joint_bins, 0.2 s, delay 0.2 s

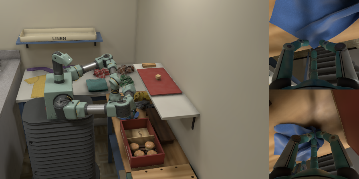R joints 99 24 -99 102 -119 98 17, 505 -80 34, 10 0 -99, -86 -50 -9, 3, tips 0 -6 145, 10 8 146, -9 5 146. L joints 103 22 -102 116 -110 94 -11, 407 49 40, 0 0 -100, 25 -97 0, 33, tips 0 25 147, 21 -12 146, -21 -12 146. Torso joints 208. Base. Camera 127 -1621 1156, 22 85 -49, 97 -22 4

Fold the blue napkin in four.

128 128 128 128 128 128 128 9 128 128 128 128 128 128 128 128 128 125 128 126 128 125 126 130 59 128 128 128 128 128 128 128 128 128 128 128 128 128
